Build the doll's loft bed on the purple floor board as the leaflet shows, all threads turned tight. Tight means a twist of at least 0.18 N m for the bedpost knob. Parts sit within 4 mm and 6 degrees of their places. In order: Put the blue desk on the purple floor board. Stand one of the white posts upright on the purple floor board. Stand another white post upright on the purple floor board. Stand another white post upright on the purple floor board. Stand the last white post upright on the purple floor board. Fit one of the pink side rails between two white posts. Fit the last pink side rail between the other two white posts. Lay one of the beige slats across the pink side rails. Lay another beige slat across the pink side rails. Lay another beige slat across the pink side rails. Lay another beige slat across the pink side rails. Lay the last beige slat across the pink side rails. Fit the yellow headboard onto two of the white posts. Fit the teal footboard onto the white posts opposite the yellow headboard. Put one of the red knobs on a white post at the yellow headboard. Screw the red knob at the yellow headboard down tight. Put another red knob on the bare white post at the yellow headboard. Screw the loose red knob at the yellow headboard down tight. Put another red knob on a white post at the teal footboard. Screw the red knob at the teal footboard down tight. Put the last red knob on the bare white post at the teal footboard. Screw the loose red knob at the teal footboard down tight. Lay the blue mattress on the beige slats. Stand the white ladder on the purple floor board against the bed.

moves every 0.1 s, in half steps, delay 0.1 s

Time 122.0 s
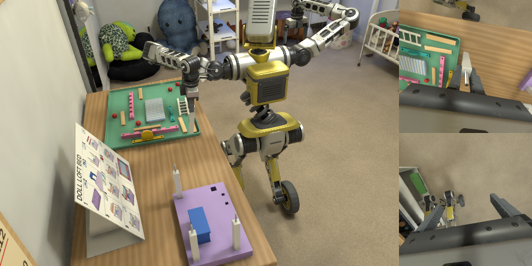C536 R625671697500600500597500523110e675628647 L477677542492599509518511402019e437629593

Le504492499
hold
hold
B497500500
B489500500
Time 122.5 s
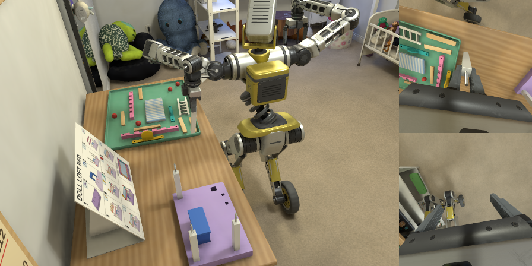C536 R625671697500600500597500523110e675628647 L478677542491599509522511403019e438627593

B478500501
L501500498 B467500501
B458500501
B450500501
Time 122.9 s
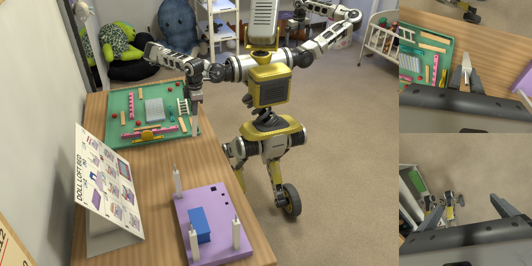C536 R627671689500600500597500523110e677628639 L480677533491599509522511403019e440627584

B443500501
B438500501
B435500502
B435500502
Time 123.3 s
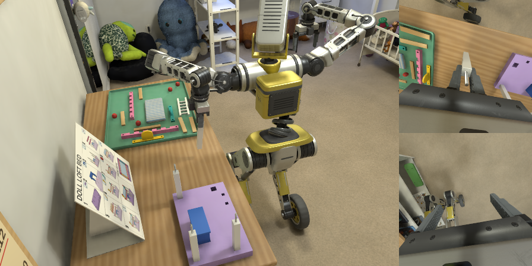C536 R632671665500600500597500523110e683628615 L486677509491599509522511403019e445627560

B436500502
B439500501
B444500501
B451500501
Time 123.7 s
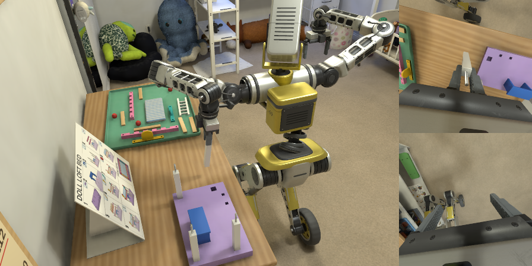C536 R638671638500600500597500524110e689628588 L493677481491599509522511403019e452627531

B459500501
B469500501
B479500501
B490500500
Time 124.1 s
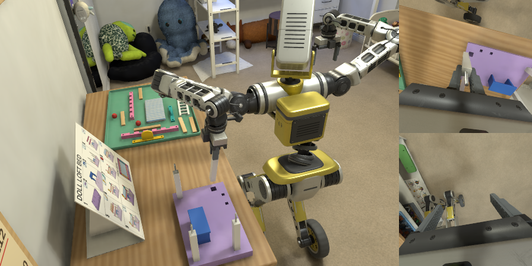C536 R642671621500600500597500524110e694628570 L497677464491599510523511403019e457627513

hold
hold
hold
hold
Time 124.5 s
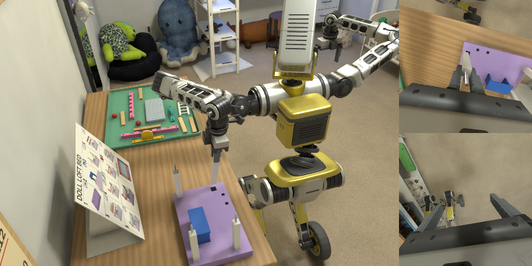C536 R643671618500600500597500524110e694628568 L498677460491599509523511403019e457627510

L498510494
L497518488500502500500
L497514490
L501508496
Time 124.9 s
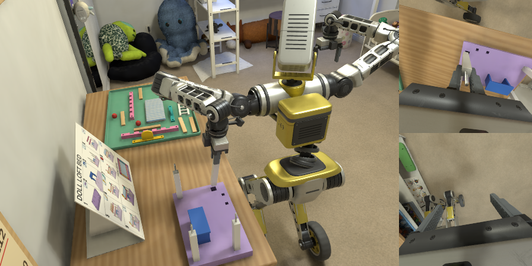C536 R643671618500600500597500524110e694628568 L498679459491599509522511403019e457628509

hold
L499500498
hold
hold
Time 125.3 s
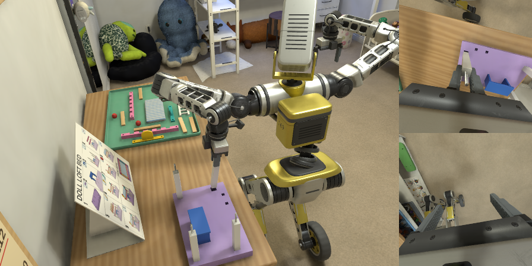C536 R643671618500600500597500524110e694628568 L498680458491599509522511403019e457628509

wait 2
L499500502
hold
L501500502
hold
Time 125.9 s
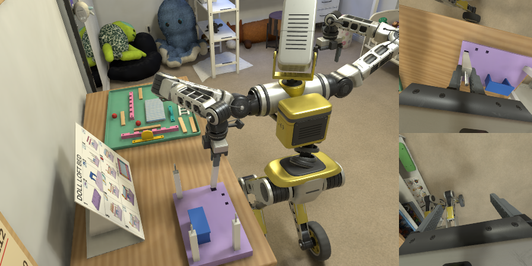C536 R643671618500600500597500524110e694628568 L498680458491599509522511403019e457628509

hold
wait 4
L498512501
L498522501501500502500
L498520501
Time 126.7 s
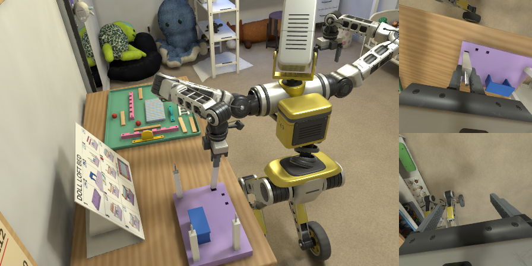C536 R643671618500600500597500524110e694628568 L498681458491599509522511403019e457628509

L500514500
L505508496
L511504495
L505506496496500495500
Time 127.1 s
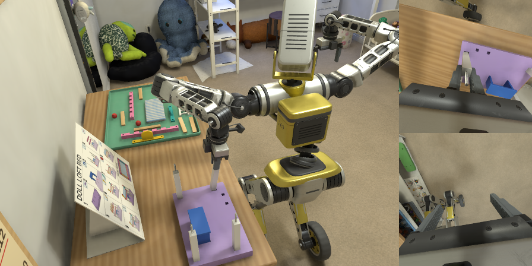C536 R643671618500600500597500524110e694628568 L498684458489599510522512403019e457629508

L494506502493500492500
L486504508489498484500
L477506513487498479500e491510582
L479504513488500481500
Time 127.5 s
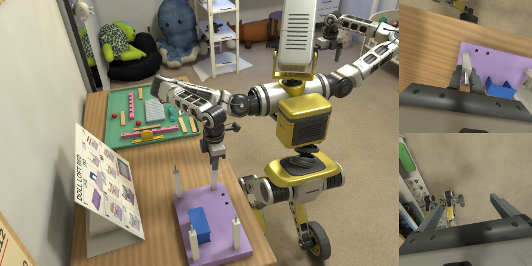C536 R643671618500600500597500524110e694628568 L497685459495600506523507403019e455632512

L490500507
hold
L500500500500500500500
hold
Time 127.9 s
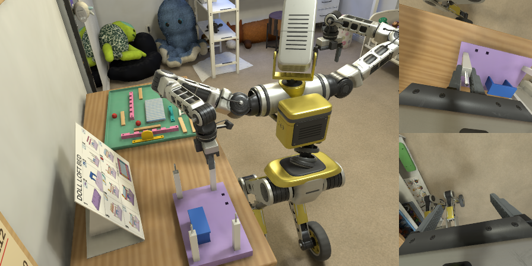C536 R643671618500600500597500524110e694628568 L494685461504600501523500403019e455632522

hold
L498512501
L498522501
L498518501
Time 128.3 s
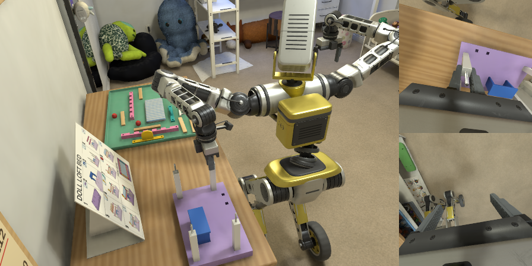C536 R643671618500600500597500524110e694628568 L494687461504600501523500403019e455632522

L500510500
L500504500
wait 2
L500504500500500500513
hold
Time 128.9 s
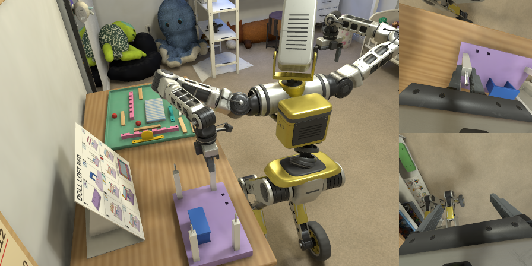C536 R643671618500600500597500524110e694628568 L494689461504600501523500403019e455632523

hold
hold
L500488500
L498468501
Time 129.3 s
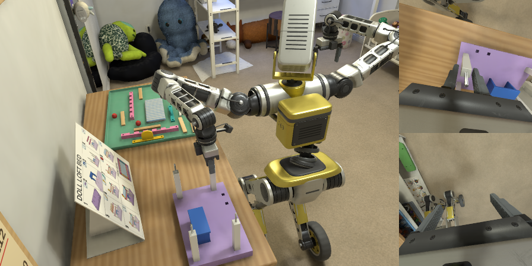C536 R643671618500600500597500524110e694628568 L494689461504600501523500403032e455632523

L496444499
L496422499500502500500
L487426512501516502500
L471452536502542501500
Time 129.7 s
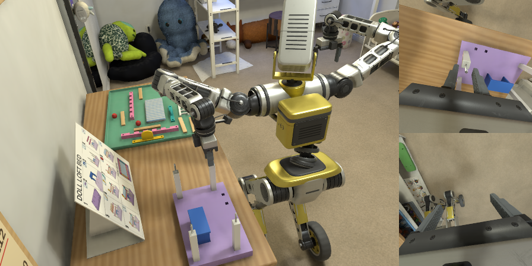C536 R643671618500600500597500524110e694628568 L493678461504600500523500403032e455631523

L459482552502562501500
L452506558502570501500
L448518557502572501500
L445520554502572499500
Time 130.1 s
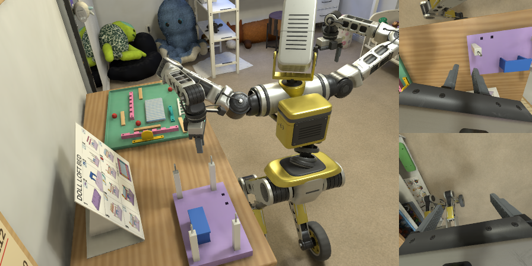C536 R643671618500600500597500524110e694628568 L485672471503600500481501402032e461626538

L443520554502572501500
L444522556502572501500
L446522558502572501500
L449520561502572501500
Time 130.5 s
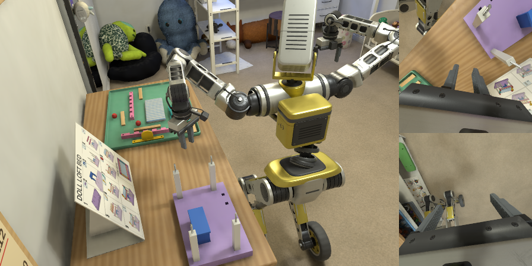C536 R643671618500600500597500524110e694628568 L472677483503600500432502427032e470625555

L454520564502572501500
L458520564503572503500
L460520564503570503500
L460520562502570501500e543486527
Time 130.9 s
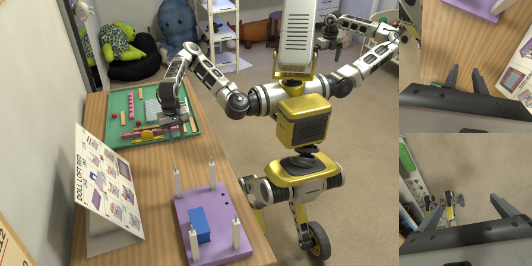C536 R643671618500600500597500524110e694628568 L462682497503600500403503474032e480624566

L455520559502572501500
L453520560502572501500
L451520560502572501500
L451520560502572501500
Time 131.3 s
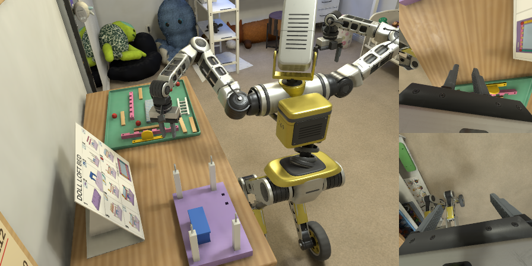C536 R643671618500600500597500524110e694628568 L452686510502600500404502529032e488621571

L450520558501572502500
L450520558501570502500
L450520558502570501500
L451520560502572501500
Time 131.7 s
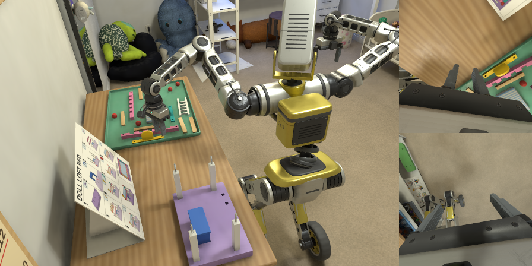C536 R643671618500600500597500524110e694628568 L441691523502600499434502575032e491621573

L450520558502572501500
L453520560502572501500
L452522558501572502500
L450522558501572502500
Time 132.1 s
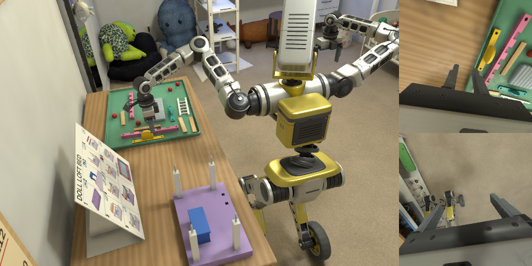C536 R643671618500600500597500524110e694628568 L430695537502600500484500599032e490621572

L450520558502572501500e480504487
L451520560502572501500e477506486
L451520560501570502500e474514489
L450524558501570502500
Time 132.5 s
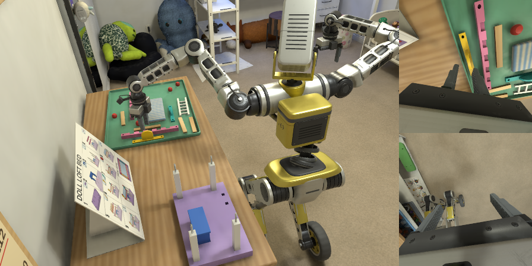C536 R643671618500600500597500524110e694628568 L420700550501600500539500592032e485623570

L450526558501572502500
L453528560502572501500
L456528557502568501500
L458524550501560502500
